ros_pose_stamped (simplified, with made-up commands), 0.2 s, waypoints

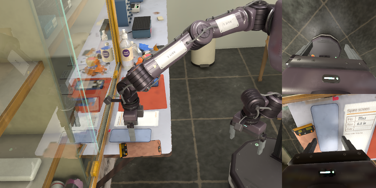R 666 -357 777, 1 1 -100, -72 -69 -2, 84. L 374 -36 715, 0 0 -100, 0 -100 0, 110. Camera 1150 344 1555, -50 -65 -58, -75 66 -9
right_pose: {position: {x: 0.6661, y: -0.3574, z: 0.7766}, orientation: {x: -0.920, y: 0.392, z: -0.004, w: 0.007}}
right_gripper: {position: 0.0841}
left_pose: {position: {x: 0.3735, y: -0.0361, z: 0.7153}, orientation: {x: -1.000, y: 0.000, z: 0.001, w: 0.001}}
left_gripper: {position: 0.1100}

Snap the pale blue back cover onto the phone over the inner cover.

right_pose: {position: {x: 0.6636, y: -0.3508, z: 0.7714}, orientation: {x: -0.920, y: 0.392, z: -0.003, w: 0.007}}
left_pose: {position: {x: 0.3736, y: -0.0362, z: 0.7152}, orientation: {x: -1.000, y: 0.000, z: 0.001, w: 0.001}}
